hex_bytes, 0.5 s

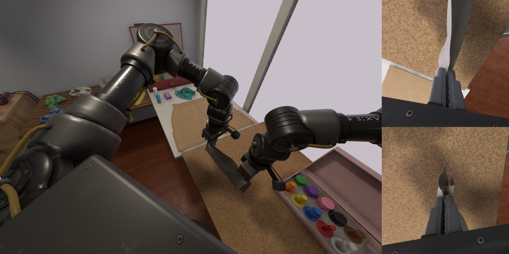R 218 502 202, 0 100 1, -84 0 -54, 2. L 104 499 356, 0 100 0, -80 0 -59, 2. Base. Head 30 47. Camera 1463, 0 73 68, 100 0 0

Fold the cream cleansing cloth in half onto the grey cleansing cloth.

9987D57A07F7807591FFC9639877D580D80861BFFF800800800800800
